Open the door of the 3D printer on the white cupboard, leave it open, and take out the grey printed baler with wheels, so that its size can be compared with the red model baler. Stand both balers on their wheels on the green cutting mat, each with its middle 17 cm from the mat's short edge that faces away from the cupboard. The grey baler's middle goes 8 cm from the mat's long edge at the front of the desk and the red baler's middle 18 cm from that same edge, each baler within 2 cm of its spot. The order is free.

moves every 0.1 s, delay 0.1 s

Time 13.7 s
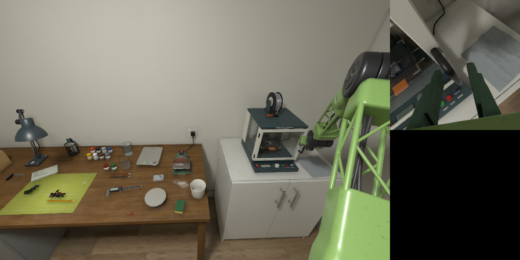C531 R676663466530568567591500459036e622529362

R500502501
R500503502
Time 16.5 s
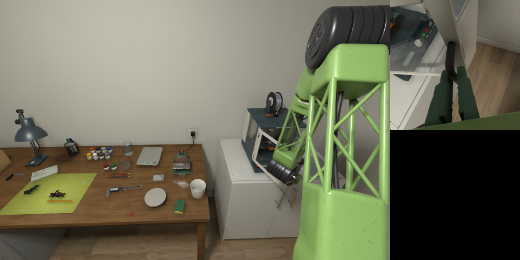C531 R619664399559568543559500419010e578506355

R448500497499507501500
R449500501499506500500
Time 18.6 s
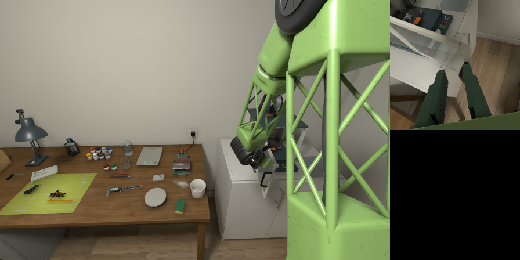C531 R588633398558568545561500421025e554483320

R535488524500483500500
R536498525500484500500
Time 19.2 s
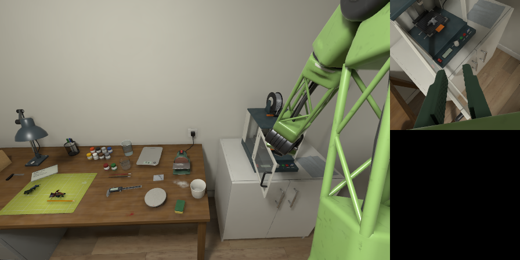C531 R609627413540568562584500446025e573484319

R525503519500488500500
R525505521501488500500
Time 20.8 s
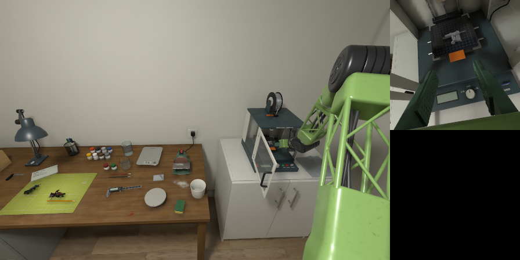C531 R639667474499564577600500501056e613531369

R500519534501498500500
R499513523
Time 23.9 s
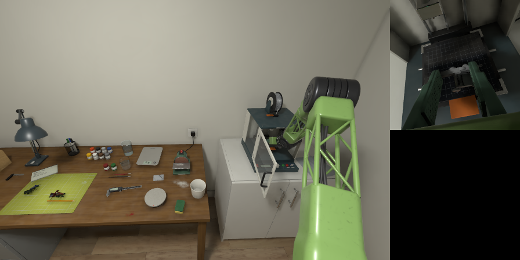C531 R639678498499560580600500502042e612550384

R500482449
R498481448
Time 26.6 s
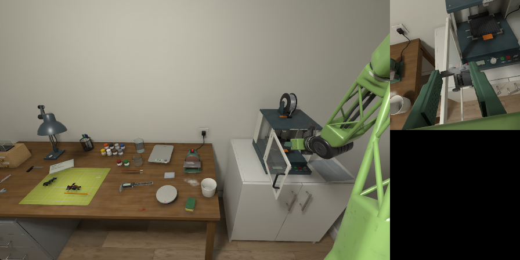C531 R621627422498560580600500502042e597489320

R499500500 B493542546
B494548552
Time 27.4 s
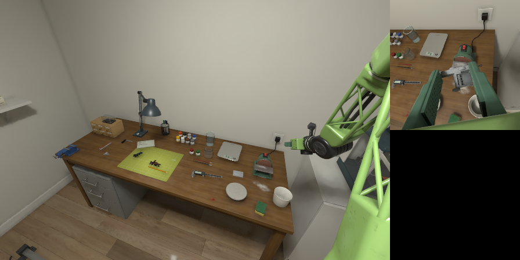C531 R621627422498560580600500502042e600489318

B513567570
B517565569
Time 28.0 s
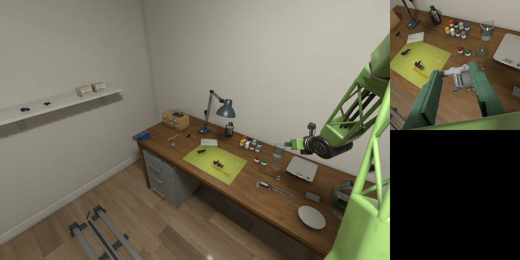C531 R621627422499560580600500502042e595489320

B524543553
B523537548
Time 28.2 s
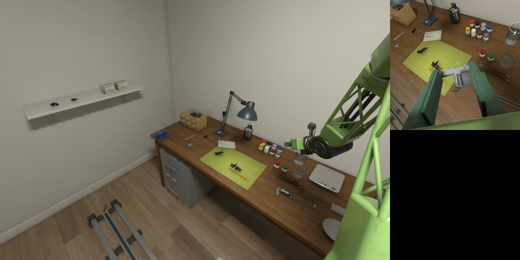C531 R621627422499560580600500502042e599489318

B520532541
B518526535
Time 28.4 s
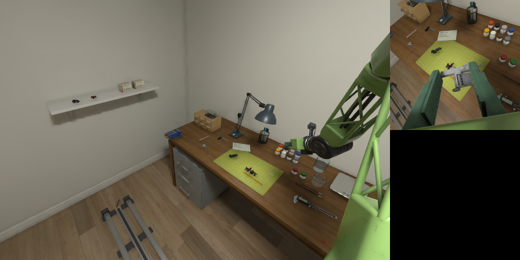C531 R621627422499560580600500502042e595489320

B516519528
B511514521
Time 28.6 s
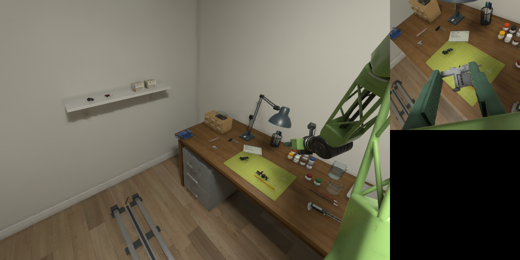C531 R621627422499560580600500502042e595489320

B507509513
hold
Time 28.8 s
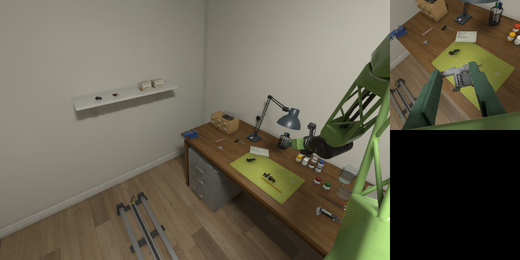C531 R621627422499560580600500502042e596489320

hold
hold
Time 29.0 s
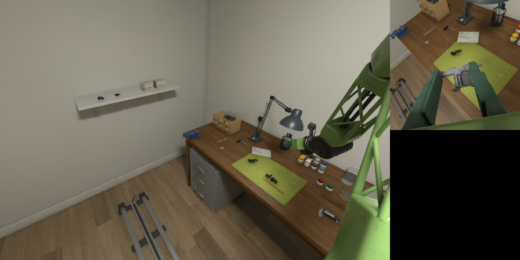C531 R621627422498560580600500502042e595489320

hold
hold
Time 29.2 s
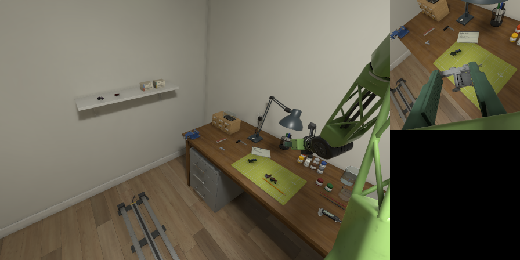C531 R621627422498560580600500502042e595489320

R499508504500503500500
R497517510500506500500
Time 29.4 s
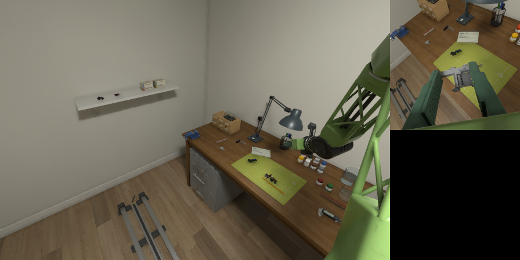C531 R621627422499560580600500501042e595489321

R495528517500509500500
R494534519500512500500
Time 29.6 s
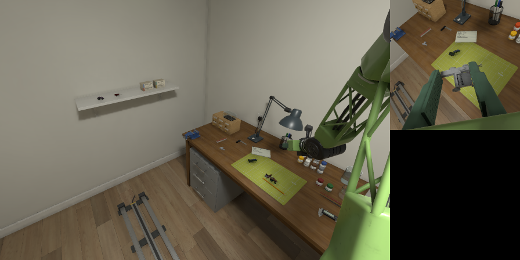C531 R620634426504560580600501494042e594493329

R493538522500514500500
R492541523500514499500
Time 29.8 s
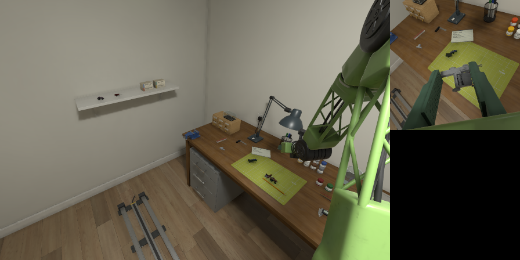C531 R619640429510560579599501486042e594495333

R492543524500515499500
R492545525500516500500
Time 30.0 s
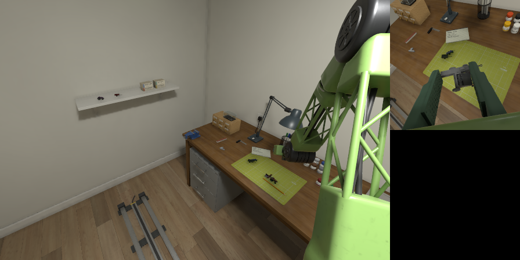C531 R617649435519560578597500476042e592501344

R491546525500517500500
R491547525500517499500
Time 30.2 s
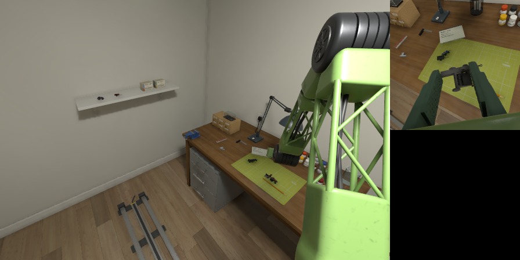C531 R615659440528560575593501464042e589509355

R491547525500516499500
R491547525500516500500
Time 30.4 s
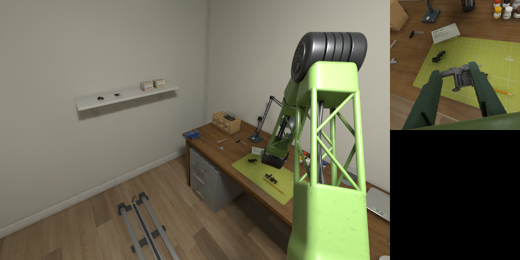C531 R613670445537561570588500453042e584518367

R490546525500517500500
R490547526500517499500
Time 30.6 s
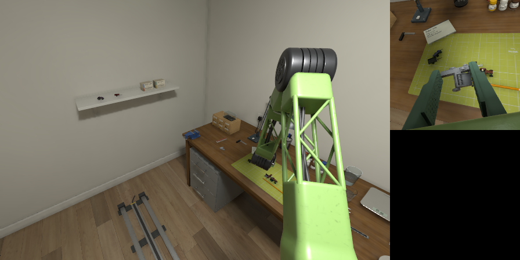C531 R612680451546561565582500442042e579528377

R490546525501516499500
R490545523501516500500
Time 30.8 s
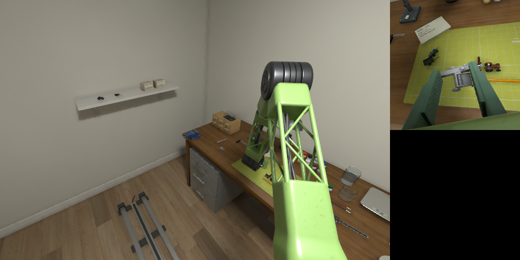C531 R610691456554560559574500432042e573538386

R491539520500514500500
R493529516500510500500
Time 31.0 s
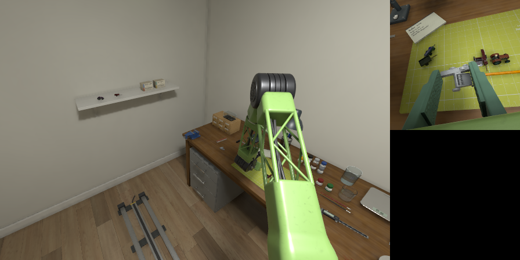C531 R607700461560560552565500424042e568549394

R496518510500506500500
hold
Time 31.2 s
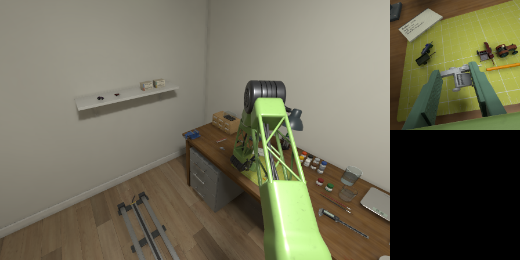C531 R606706464564560547559500420042e563558400

hold
hold
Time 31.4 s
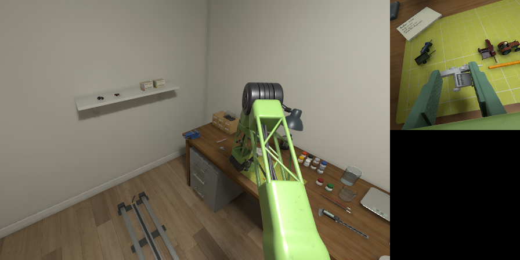C531 R606707465564560547559500419042e563559400

hold
hold
R500500500
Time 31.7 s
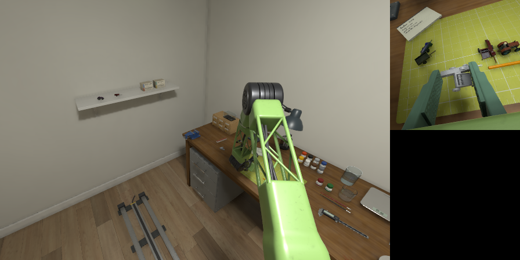C531 R606707465564560547559500420042e563558400

R501500500
hold
hold
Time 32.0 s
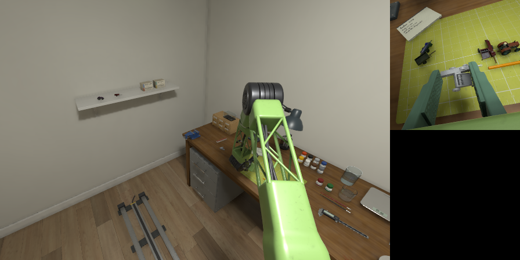C531 R606707465564560547559500420042e563558400

hold
R503507502
R507516505
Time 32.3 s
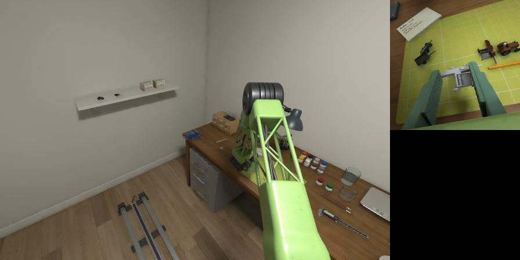C531 R606707465564560547559500420042e563558400

R511526508
R513531509
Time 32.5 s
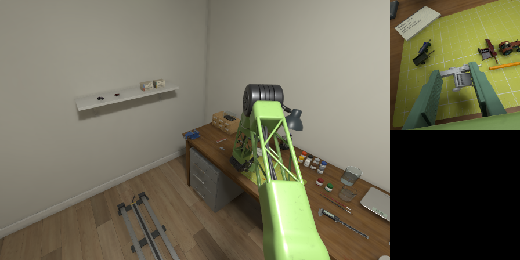C531 R608711466564560547559500419042e566564403

R511527508
R508520505
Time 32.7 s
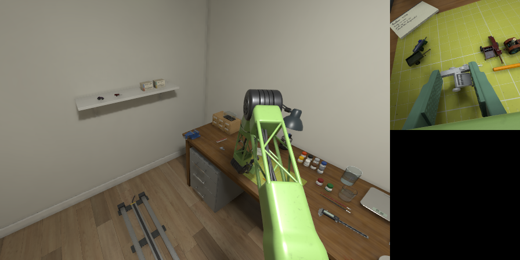C531 R611718468564560547559500419042e568571405

R504514503
R503512502
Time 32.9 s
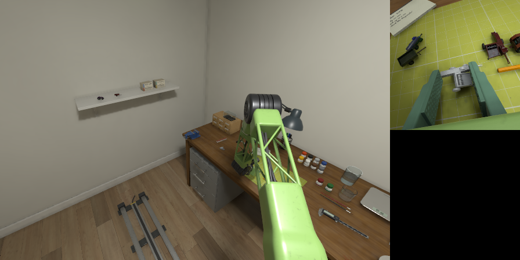C531 R612722469564560547559500420042e569574407

R501506501
R500502500500500500510
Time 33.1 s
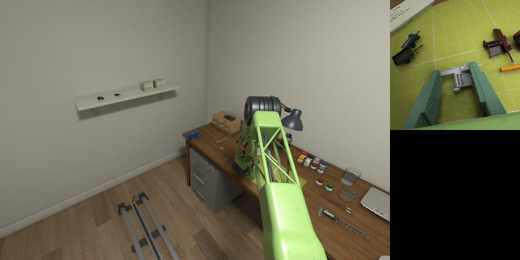C531 R613724469564560547559500420042e569575407

hold
R500501500
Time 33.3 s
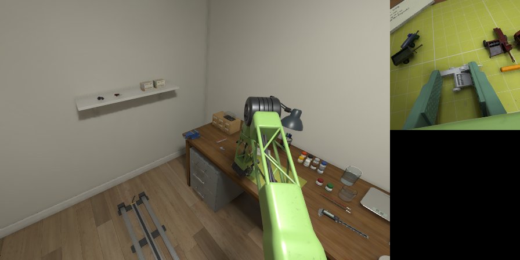C531 R613724470564560547559500420043e569575408

hold
hold
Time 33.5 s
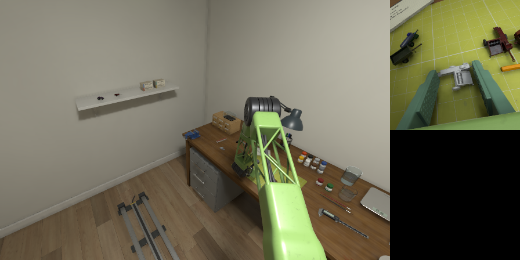C531 R613724470564560547559500420053e569575407

hold
R496492497
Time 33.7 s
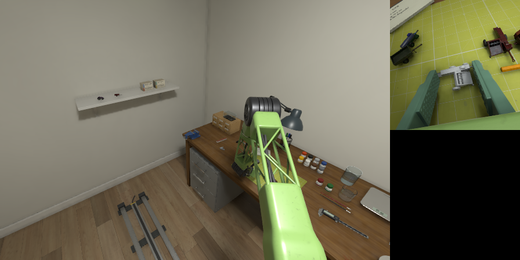C531 R613724470564560547559500420053e569575407

R492484494500502500504
R493477493501507501500
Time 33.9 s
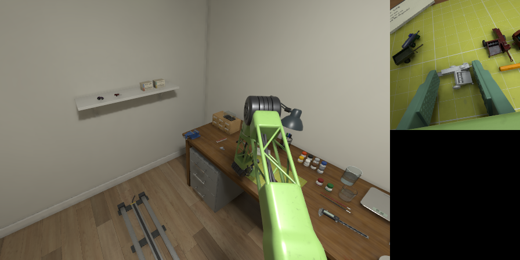C531 R612722469564560547559500419053e569574407

R496476493501512503500
R498478493500516504500
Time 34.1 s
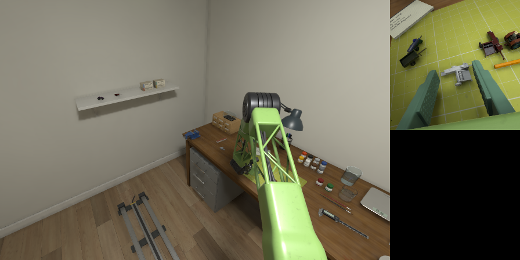C531 R610716467567561542551502414053e565567404

R500481494500518504500
R504488496500518504500
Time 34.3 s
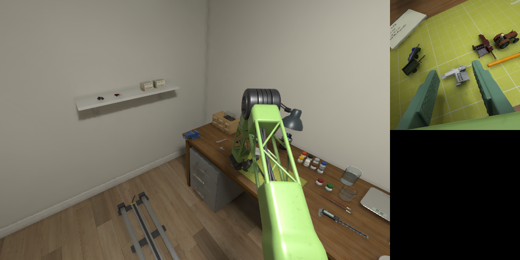C531 R610712466570563535542503409053e564565403

R508494497500518504500
R509498499500519504500
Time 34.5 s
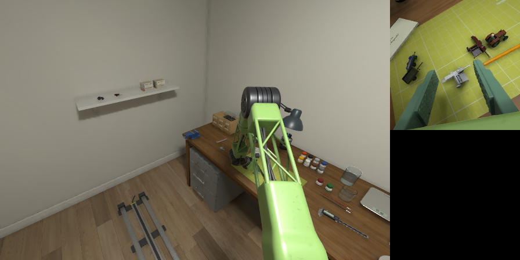C531 R612710465572565523526505404057e564563402

R509500499501518504500
R510500499501518504500
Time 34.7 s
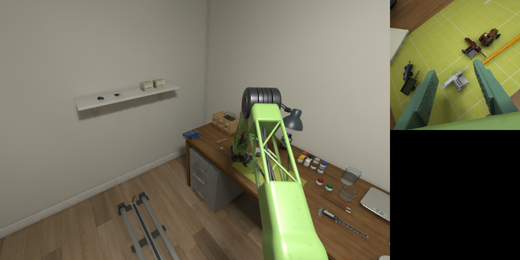C531 R613710465573567515515506401057e564564403

R510500498500518504500
R509501499500518504500
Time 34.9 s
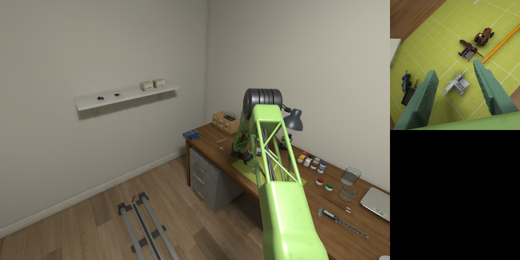C531 R616710464571570503498506400057e567566403

R509500499501518504500
R509500499501518504500
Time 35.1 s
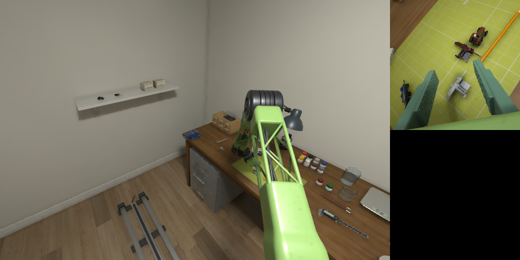C531 R617710464570572496487507401057e568567404

R508500499500518504500
R508501499500518504500
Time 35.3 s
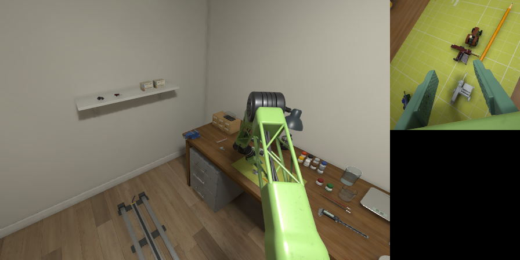C531 R619710464566574487474507404057e570569405

R508501499500518504500
R508500499501518504500
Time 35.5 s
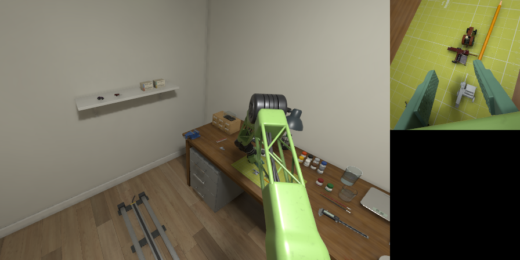C531 R621710463561576478460506408057e573571405

R507500500501518504500
R507499500500518504500
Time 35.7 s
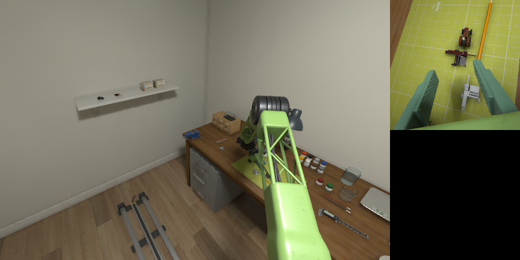C531 R623710463554578469445505417057e578575406

R507500500500518504500
R507500500501518504500
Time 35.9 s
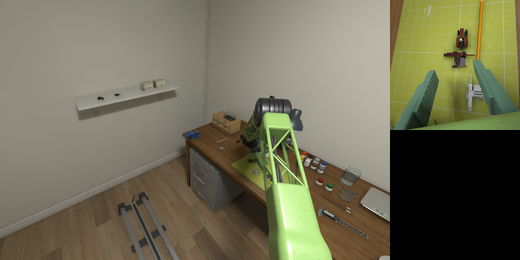C531 R624710463546580462434503425057e582578407

R506500500501516503500
R505500500500512503500
